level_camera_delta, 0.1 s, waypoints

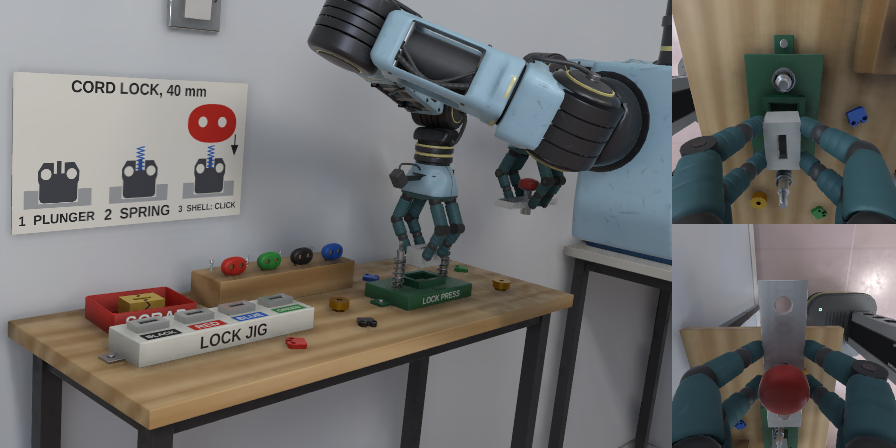R 359 215 1467, 0 100 0, 71 0 -71, 29, tips 19 -23 130, 19 23 131, -19 23 131, -19 -23 131. L 163 280 1287, 0 100 0, -70 0 71, 25, tips 18 19 130, 19 -23 131, -19 -21 130, -19 20 130. Base. Camera 360, 2 19 98, 100 -9 0

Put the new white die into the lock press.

R500499499500501501485t500523491i500462480m500462480r500538480 L501505499500500500485t500477489i500537479m500535481r500467482 B500500500
